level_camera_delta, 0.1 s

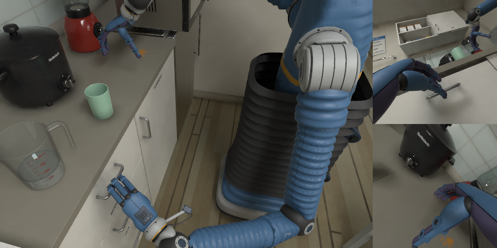R -248 468 860, 0 100 0, -97 0 23, 116, tips 15 -27 139, 23 111 142, 6 111 142, -11 111 137. L -185 643 388, -61 34 72, 40 91 -9, 26, tips 15 -21 145, 23 -63 142, 6 -62 142, -10 -62 137. Camera 823, 0 70 71, 100 0 0

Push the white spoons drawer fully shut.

R500500500500500500500 L539482491500500500519t500512499i500489500m500489500r500489500
